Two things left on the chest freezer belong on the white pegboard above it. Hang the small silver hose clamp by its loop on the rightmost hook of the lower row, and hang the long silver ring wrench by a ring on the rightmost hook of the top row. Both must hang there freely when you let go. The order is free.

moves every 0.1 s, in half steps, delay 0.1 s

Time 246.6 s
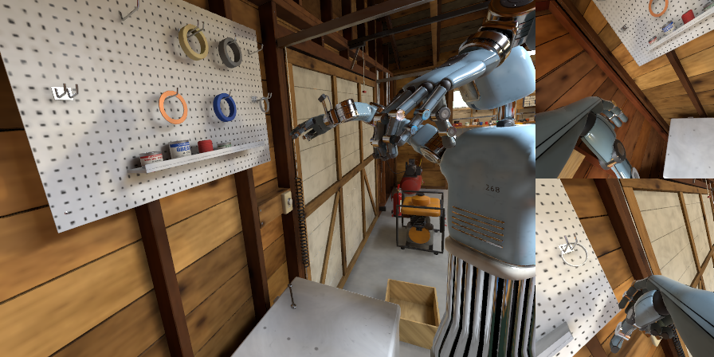C512 R528517517414550496494498600058t516552628i526626627m507626627r491564572l480560563e620503534 L562515356500600500598500520108t516477626i525345627m506345627r489344622l472344603e639509312

R500602476504486474500
R499600478504486476500
R499600478504486476500e487504495
R500602480504488476500e480500489
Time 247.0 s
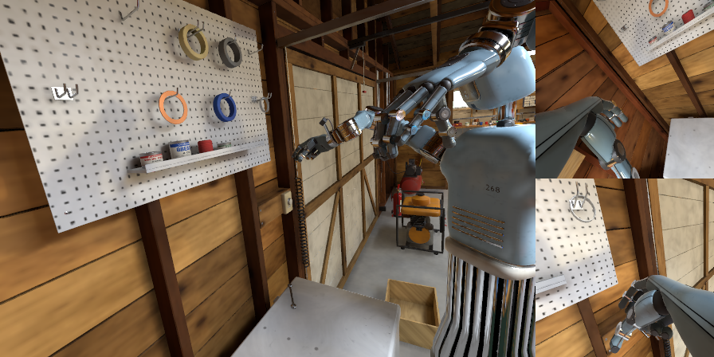C512 R529540512425565489482496598058t516552628i526626627m507626627r491564572l480560563e618506534 L562515356500600500598500520108t516477626i525345627m506345627r489344622l472344603e639509312

R498602481504488476500e475502489
R497604484504486476500
R496602486505486478500e466518489
R497602488507488477500e461522487
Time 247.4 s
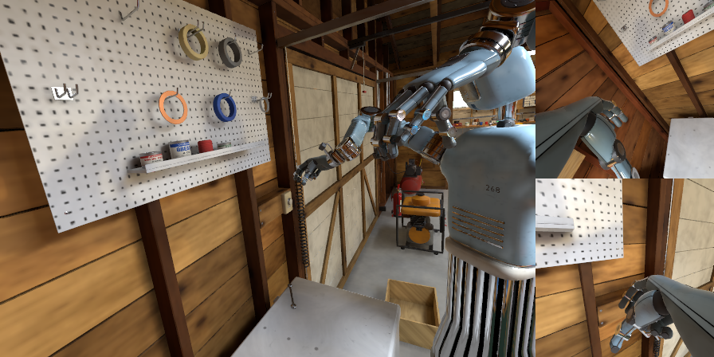C512 R529564508439578485472496596058t516552628i526626627m507626627r491564572l480560563e613507532 L562515356500600500598500520108t516477626i525345627m506345627r489344622l472344603e639510312

R495604489505488478500e459520481
R493604490506488480500e458522480
R492602493506488480500e457536482
R490604493506486480500
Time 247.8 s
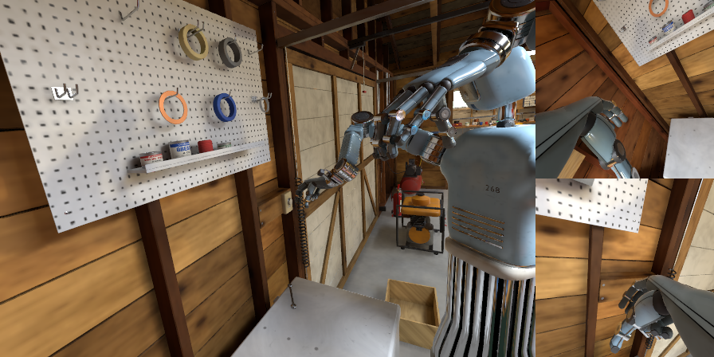C512 R528588505454588485463497593058t516552628i526626627m507626627r491564572l480560563e603512527 L562515356500600500598500520108t516477626i525345627m506345627r489344622l472344603e639510312

R490604498506486480500
R488604499507488481500
R485604500507486481500
R483604501507486481500
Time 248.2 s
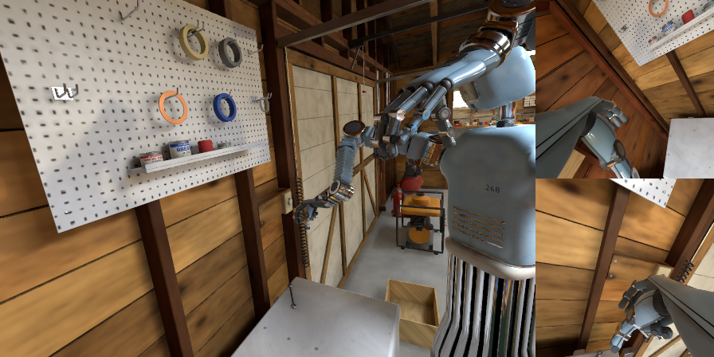C512 R526612505470594486453498588058t516552628i526626627m507626627r491564572l480560563e593521522 L562515356500600500598500520108t516477626i525345627m506345627r489344622l472344603e639510312

R481602506506486484500e459550464
R476600511507486486500
R471598513507486486500
R466598518509484485500
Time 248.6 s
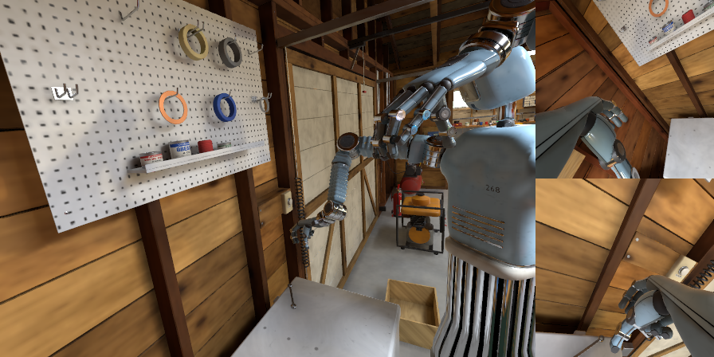C512 R522636506484598488444501583058t516552628i526626627m507626627r491564572l480560563e584532515 L562515356500600500598500520108t516477626i525345627m506345627r489344622l472344603e639510312

R462596522509484487500
R459594525508484490500
R458590528507482492500
R459584530508482494500
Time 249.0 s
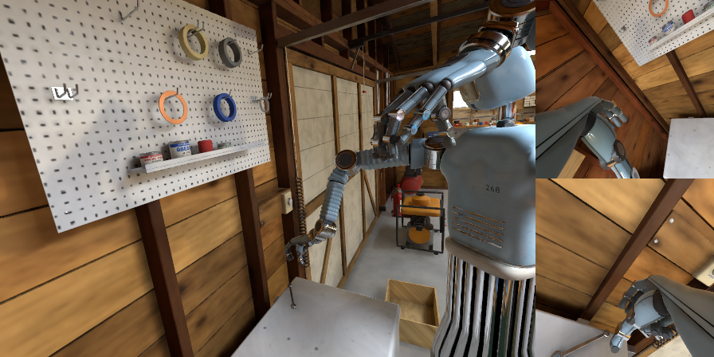C512 R514658511496600493434502575058t516552628i526626627m507626627r491564572l480560563e579549507 L562515356500600500598500520108t516477626i525345627m506345627r489344622l472344603e639510312

R462572528509484496500
R467558524508486499500
R475542518507490501500
R482528513505492502500
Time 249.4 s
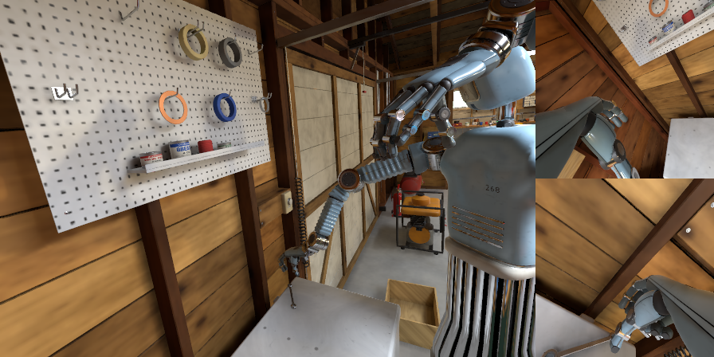C512 R507674517501600498426501567058t516552628i526626627m507626627r491564572l480560563e580566500 L562515356500600500598500520108t516477626i525345627m506345627r489344622l472344603e639510312

R488512508
hold
hold
R498498501
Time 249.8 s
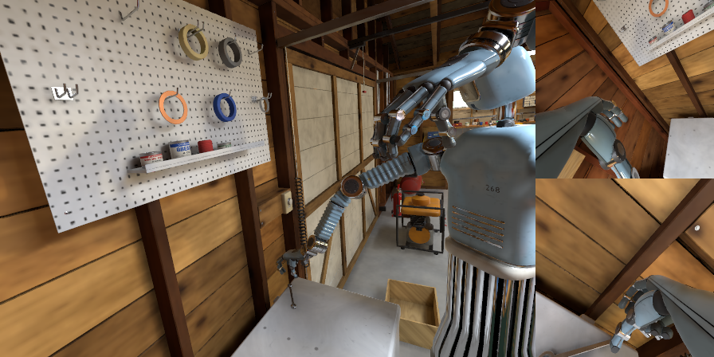C512 R505677518500600500424500565058t516552628i526626627m507626627r491564572l480560563e581573497 L562515356500600500598500520108t516477626i525345627m506345627r489344622l472344603e639510312

hold
hold
R500500500e503504507
R501508502e507514510 L500508500e491516500
R501522502e507528510 L500522500e483538501
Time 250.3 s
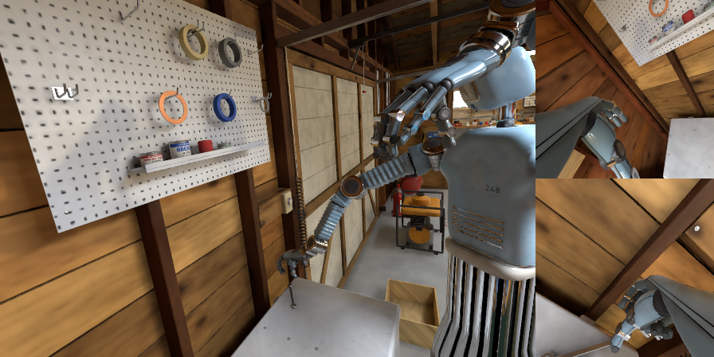C512 R505677518500600500424500565058t516552628i526626627m507626627r491564572l480560563e581573498 L562516356500600500598500520108t516477626i525345627m506345627r489344622l472344603e639510312

R500536500e506542508 L500538500e480554500
R500550500e508556503 L500550500e484562498
R498550501e507556501 L500550500e487560499
R502546499e503550503 L503546501e487556501
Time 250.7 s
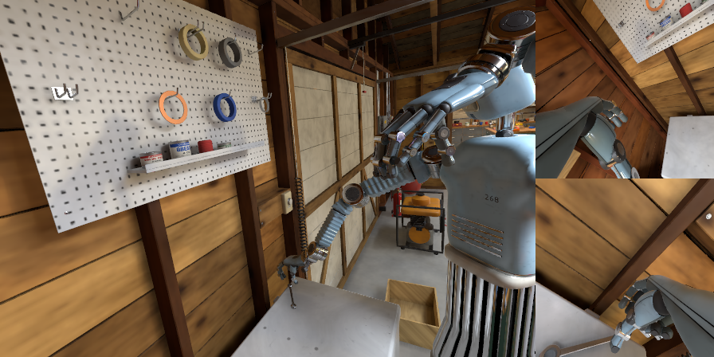C512 R505687519500600500424500565058t516552628i526626627m507626627r491564572l480560563e583583499 L562525356500600500598500520108t516477626i525345627m506345627r489344622l472344603e635521312

R503540501e502544505 L503542501e487552501
R500538500e502542505 L500538500e488548503
R500538500e502540505 L500538500e488548503
R500538500e501540508 L500538500e486548504
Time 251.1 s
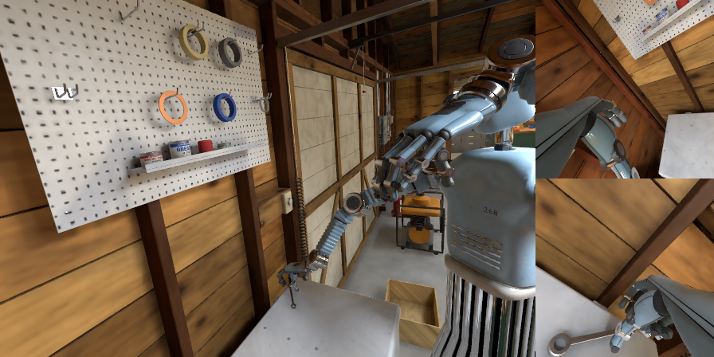C512 R505696518500600500424500565058t516552628i526626627m507626627r491564572l480560563e584593500 L562534356500600500598500520108t516477626i525345627m506345627r489344622l472344603e633532312

R500528500e500532515 L502528499e484546507
R500514500e500518515 L502514499e484530507
Re501506508 Le491512504
hold
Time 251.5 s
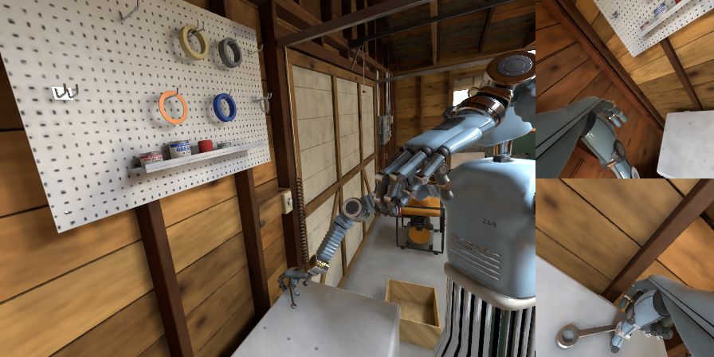C512 R505701518500600500424500565058t516552628i526626627m507626627r491564572l480560563e584600502 L562539356500600500598500520108t516477626i525345627m506345627r489344622l472344603e629542313

hold
hold
R498506501t500502500i500497500m500498500
R496510502t500512499i500488500m500488500
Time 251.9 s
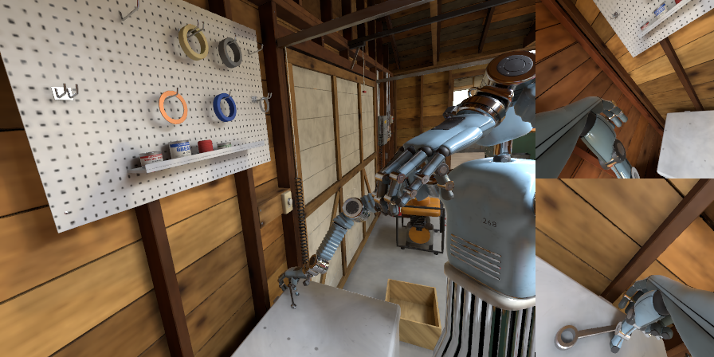C512 R505701519500600500424500565058t516552628i526626627m507626627r491564572l480560563e584600502 L562539356500600500598500520108t516477626i525345627m506345627r489344622l472344603e629542313

R497512499i500488500
R500512500t500511499i500488500m500488500
R510508507500502500500t500510501i500488500m500488500
R522504514t500509501i500499500m500499500
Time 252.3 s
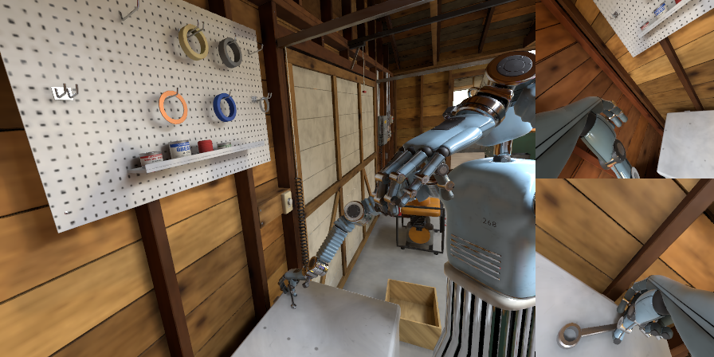C512 R504704519500600500424500565032t516564627i526612627m507613627r491564572l480560563e585603500 L562539356500600500598500520108t516477626i525345627m506345627r489344622l472344603e629542313

R535500515500504500500t500506499i499495499m500495499r499499498l500500499
R544500511500504500500t500512496i499492499m500492498r499499496l501500497
R551500506500504500500t501518493i498486497m499486496l501500496
R554500502499506498500t501519494i498487497m499487496r500500496l501500496
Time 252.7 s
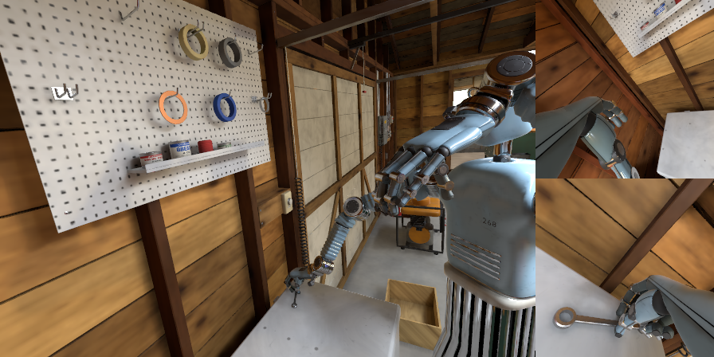C512 R512704521499600500426499567012t516576626i525603626m507605626r490563569l479560561e586600506 L562539356500600500598500520108t516477626i525345627m506345627r489344622l472344603e629542313

R547502501i499492498r500500496l501500497
R538502501500502500500t501504495i500497500m500495499r500500496l501500497
R534502502t501500497i500499501m500497500r500500496l501500497
R533502505499498498500t500497499i500501501m500500501r500500496l500500497
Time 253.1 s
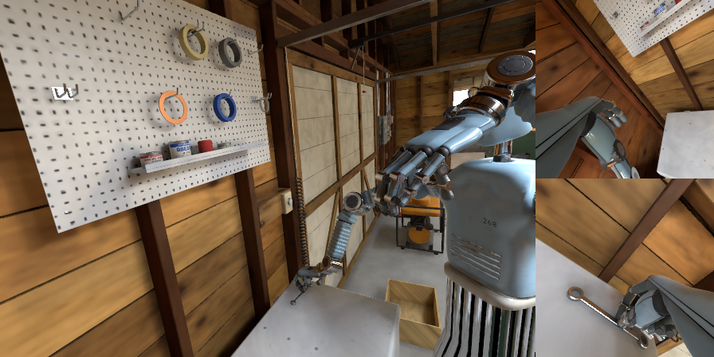C512 R522704522499600500427499569000t517585623i524597625m506599625r491562565l479561556e588597512 L562539356500600500598500520108t516477626i525345627m506345627r489344622l472344603e629542313

R536502512499496498500t500495501i500503501m500502501r500500496l500500497
R540504519t500493502i501505501m500504501r499500496l500500497
R544502530500504500500t499490504i501507502m501505502r500501510l501500509
R550502539500512500500t499491504i501505501e514490520
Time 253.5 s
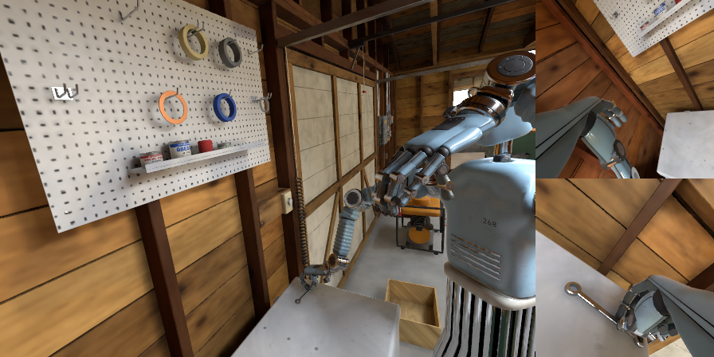C512 R530704525500600500427500568005t517579623i525601626m506601626r491562561l479561553e591595518 L562539356500600500598500520108t516477626i525345627m506345627r489344622l472344603e629542313

R539500533500514500500t499495503
R518498516t500499501m500501500
R505500502
Rt500501499 L500500500
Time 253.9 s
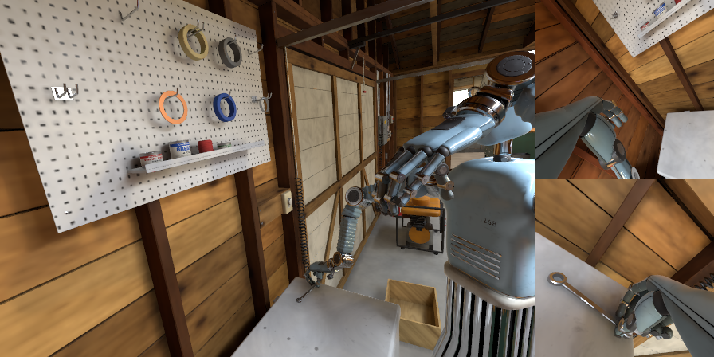C512 R537704530499600500432500573015t516573627i525604627m507604627r491563572l479561563e594593521 L562539356500600500598500520108t516477626i525345627m506345627r489344622l472344603e629542313

Rt500501499
R504498505500502500500
R511498510500506500500
R521498517500508500500
R527500521500510500500
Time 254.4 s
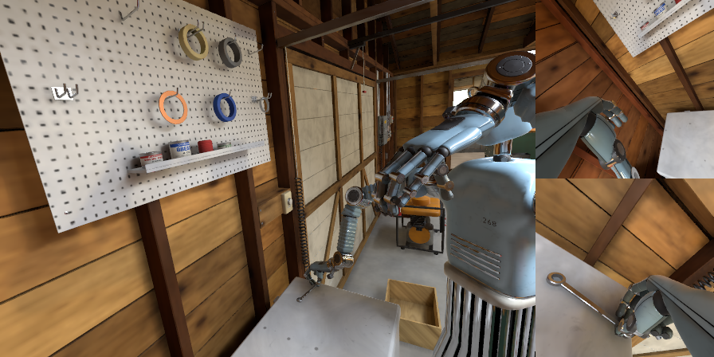C512 R538704531500600500433500574014t516574626i525604627m507605627r491563572l479561563e594593521 L562539356500600500598500520108t516477626i525345627m506345627r489344622l472344603e629542313

R531500521500510500500
R532500518500510500500
R530500517500510500500
R525500513500510500500
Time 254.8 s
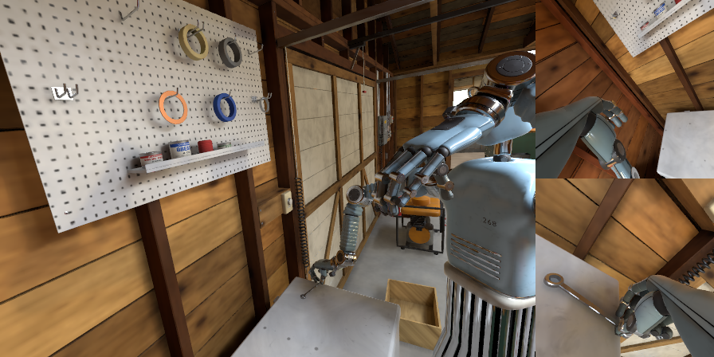C512 R544704536499600500439500579014t516574626i525604627m507605627r491563572l479561563e596592524 L562539356500600500598500520108t516477626i525345627m506345627r489344622l472344603e629542313

R516500506
hold
R501500502
hold
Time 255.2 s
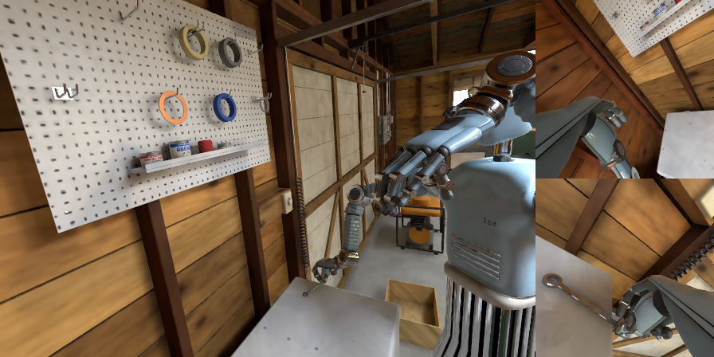C512 R548704537499600500442500582014t516574626i525604627m507605627r491563572l479561563e597592525 L562539356500600500598500520108t516477626i525345627m506345627r489344622l472344603e629542313

hold
R505500502
R511500506
R516500510
R517498512t500500501
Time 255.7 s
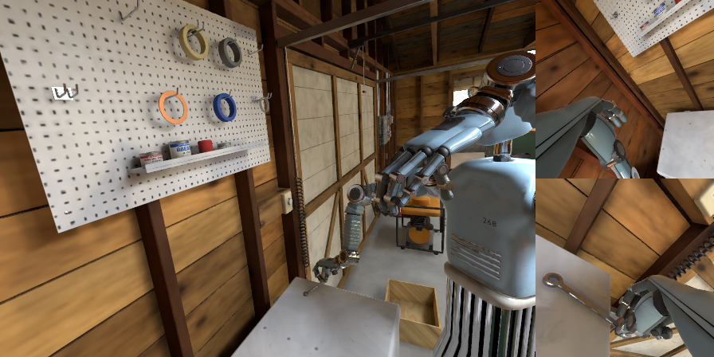C512 R549704538499600500442500582014t516574626i525604627m507605627r491563572l479561563e598592526 L562539356500600500598500520108t516477626i525345627m506345627r489344622l472344603e629542313

R517500512
R513500509
R503502497
R488502483t500500499
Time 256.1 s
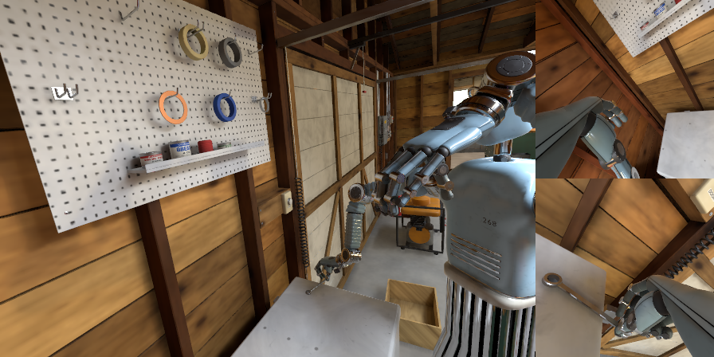C512 R552704541499600500442500582014t516574627i525604627m507605627r491563572l479561563e600591528 L562539356500600500598500520108t516477626i525345627m506345627r489344622l472344603e629542313

R485506482
R493510490
hold
hold
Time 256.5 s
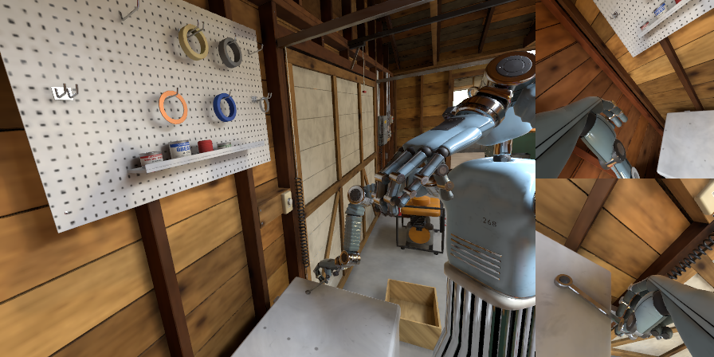C512 R550705538500600500442500582014t516574626i525604627m507605627r491563572l479561563e598593526 L562539356500600500598500520108t516477626i525345627m506345627r489344622l472344603e629542313

R500500500
hold
Rt500501500i500498500m500497500
R499500498t500505500i500495500m500495500
R497500497m500495500
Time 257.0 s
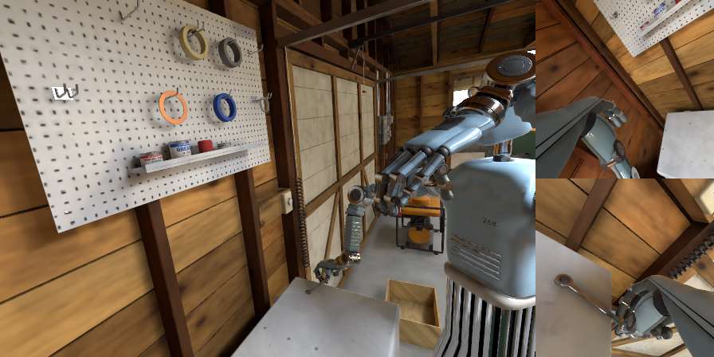C512 R550705538500600500442500582013t516574626i526604627m507603627r491563572l479561563e598593526 L562539356500600500598500520108t516477626i525345627m506345627r489344622l472344603e629542313

Rt500505500i500495500m500495500
Rt500494501i500495500m499500500
R499500498t501497500i500499499m500498499r499500499l501500499
Rt501503499i499497499m500496498r499500496l501500497
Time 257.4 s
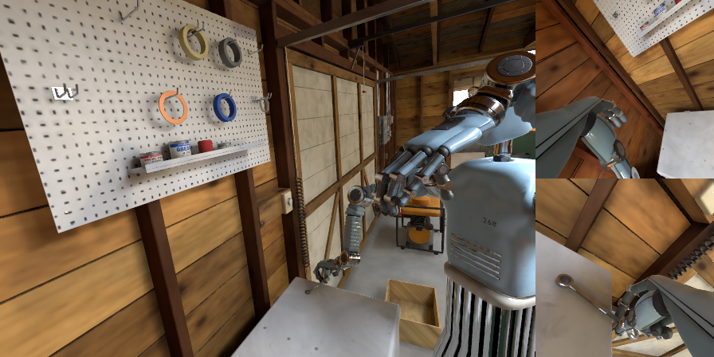C512 R550705538499600500442500582008t516575627i526598628m507600628r491563572l479561563e598593525 L562539356500600500598500520108t516477626i525345627m506345627r489344622l472344603e629542313

Rt501510497i499496499m500493498l501500496
Rt501509497i499496499r500500496l501500496
Rt501511495i499493499m499492498r500500496l501500496
Ri499492498m499491498r500500496
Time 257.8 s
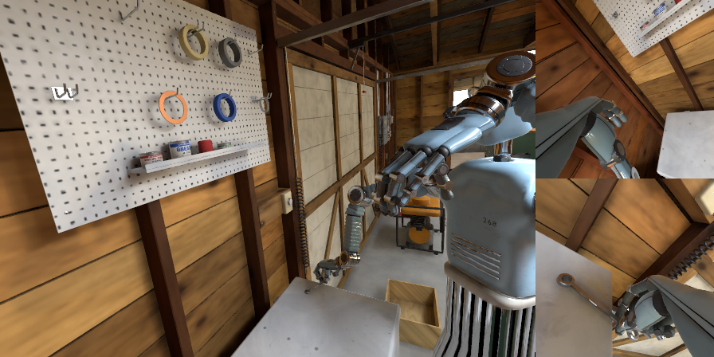C512 R550705538500600500442500582005t516576626i525598627m507598627r490563567l479561559e598593525 L562539356500600500598500520108t516477626i525345627m506345627r489344622l472344603e629542313

Rr500500496l501500497
Rr500500496l500500497
hold
Rr499500496l500500497
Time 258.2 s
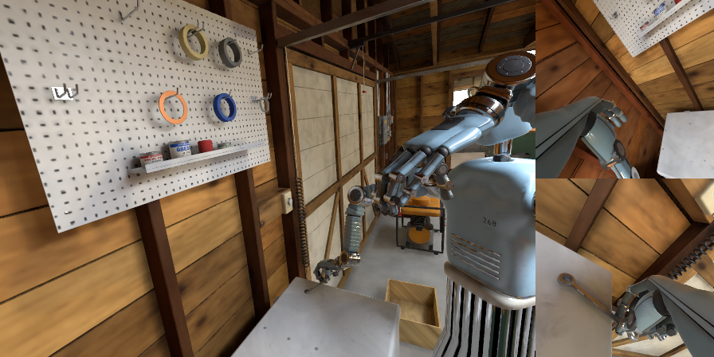C512 R550705538499600500443500582005t516576626i526597627m507597627r491562563l479561555e598593525 L562539356500600500598500520108t516477626i525345627m506345627r489344622l472344603e629542313

hold
Rr499501497l500501497
R495488494500502500500
R490470487500504500500
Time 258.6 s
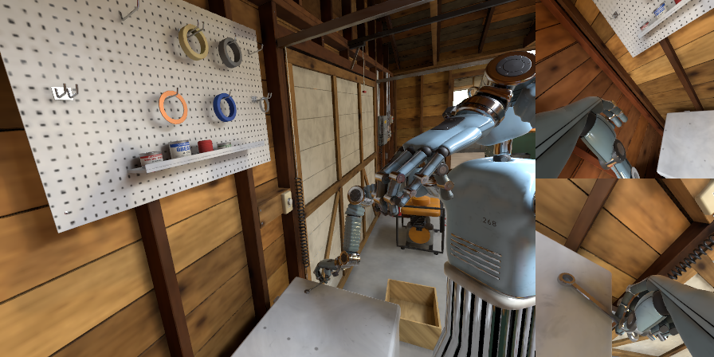C512 R550705538500600500443500582004t516576626i526597627m507597627r490562559l478562552e598593525 L562539356500600500598500520108t516477626i525345627m506345627r489344622l472344603e629542313

R483448481498506501500r500502499e486460504
R478432481501508502500t502510496m500493498
R475420478501508502500i498494499
R474408477499510503500i498494498
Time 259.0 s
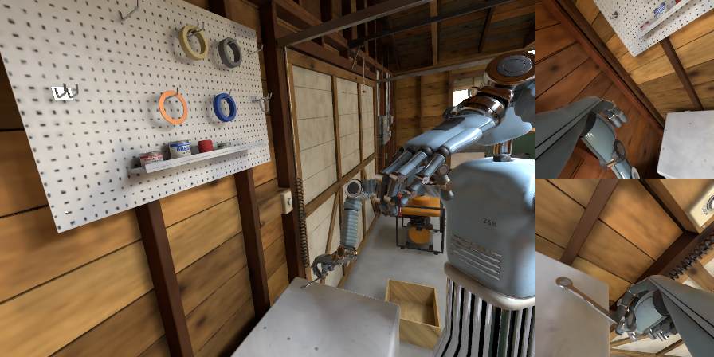C512 R545693533499600500447499585005t516576626i526597627m507597627r490564558l478562551e596586526 L562539356500600500598500520108t516477626i525345627m506345627r489344622l472344603e629542313

R473402475500510504500 L502500499
R475400474501508506500 L502500499
R477398473500506509500
R477398473500506509500
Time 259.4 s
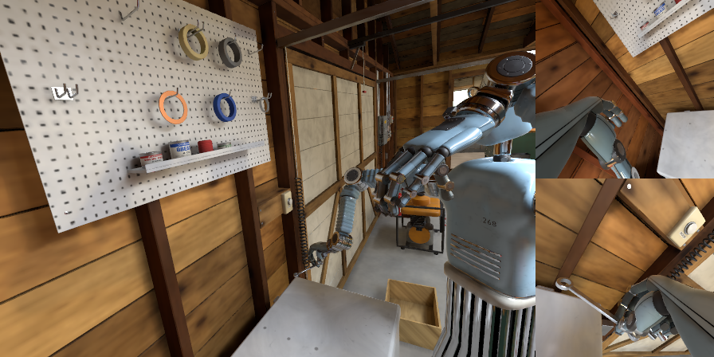C512 R540672528495600501452497588005t516576626i525597627m507596627r490564558l478562551e595573528 L562540356500600500598500520108t516477626i525345627m506345627r489344622l472344603e629542313

R478398475500506509500 L502498499
R480398474500504511500
R482398475499502513500e511452506
R482398475499502513500e510450502
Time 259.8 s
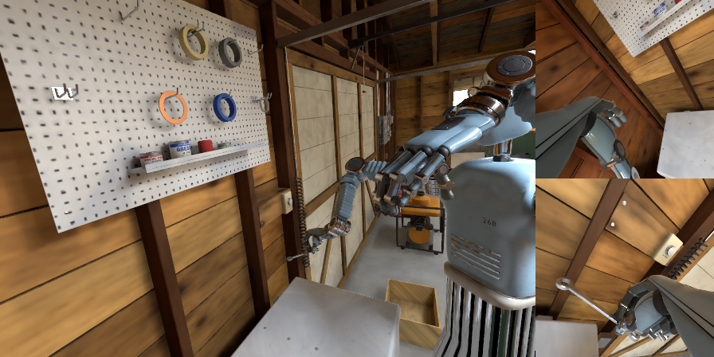C512 R534649522487599501456493589005t516576626i525597627m507596627r490564558l478562551e598562531 L562539356500600500598500520108t516477626i525345627m506345627r489344622l472344603e629542313

R483398477499504513500e513456505
R484398479499502513500 L500500500
R486398480499502513500
R489398481500502515500
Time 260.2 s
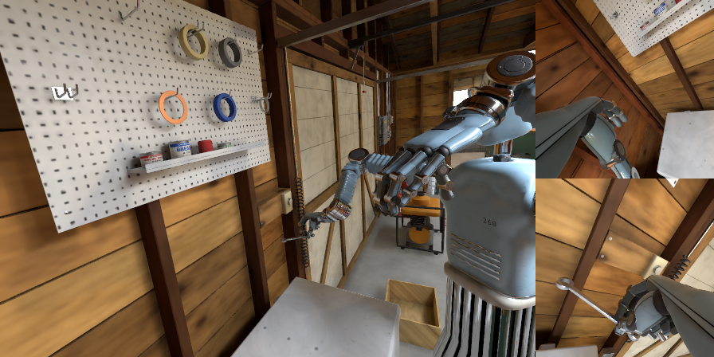C512 R530626517477597501458489590005t516576626i525597627m507596627r490564558l478562551e601553532 L562539356500600500598500520108t516477626i525345627m506345627r489344622l472344603e629542313

R489396481500500515500
R489396481498500516500
R490396483499500518500
R491396484499500518500
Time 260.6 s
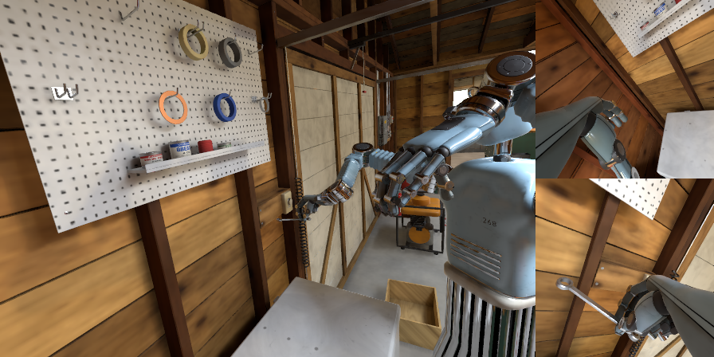C512 R527603513465594500460485591005t516576626i525597627m507596627r490564558l478562551e604546533 L562539356500600500598500520108t516477626i525345627m506345627r489344622l472344603e629542313

R493396485499500518500
R494396487499500518500
R495396489499500518500e513474499
R496396491499500518500e512472497
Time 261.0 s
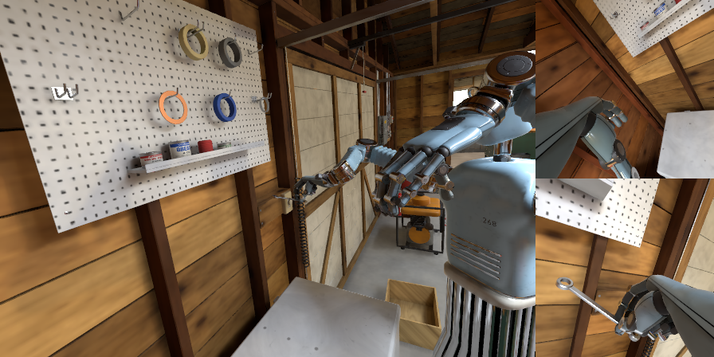C512 R525579510453588500463480591005t516576626i525597627m507596627r490564558l478562551e607541533 L562539356500600500598500520108t516477626i525345627m506345627r489344622l472344603e629542313

R499396492499500518500
R499396494499500518500
R501396497499502518500
R502396499499502518500
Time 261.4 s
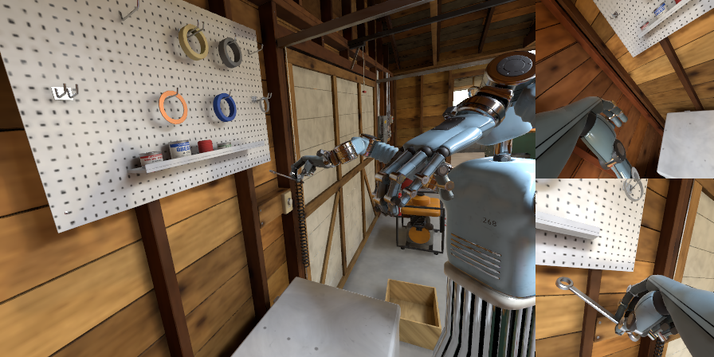C512 R524556508442581499466476591005t516576626i525597627m507596627r490564558l478562551e610536533 L562539356500600500598500520108t516477626i525345627m506345627r489344622l472344603e629542313

R504396500499502518500
R505396502498502521500
R507396506497504519500
R510396508499506518500
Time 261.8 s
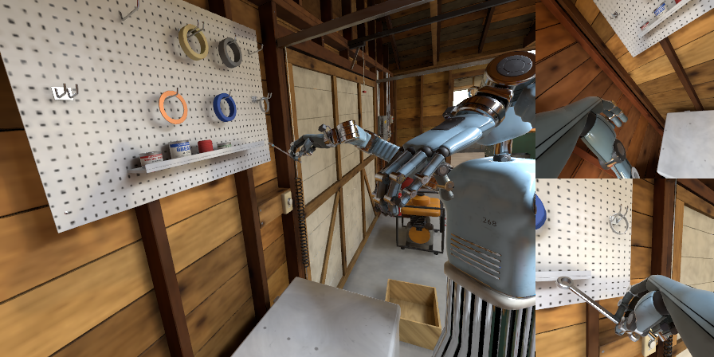C512 R525532508431573499471473592005t516576626i525597627m507596627r490564558l478562551e611532531 L562539356500600500598500520108t516477626i525345627m506345627r489344622l472344603e629542313

R512396512499508518500e500474485
R512398517498510516500e498470481
R515398519498514514500
R517400523498516514500
